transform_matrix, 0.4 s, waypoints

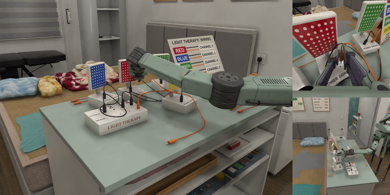R 952 255 958, 68 -51 -53, -59 -81 2, 10. Base. Camera 51 897 1272, 74 -57 -36, -61 -80 1
matrix: 0.443 -0.588 0.677 0.952 -0.296 -0.808 -0.509 0.255 0.846 0.025 -0.532 0.958; gripper: 0.010
base: 0.000 0.000 0.000

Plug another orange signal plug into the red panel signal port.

matrix: 0.443 -0.588 0.677 0.952 -0.296 -0.808 -0.509 0.256 0.846 0.026 -0.532 0.929; gripper: 0.000
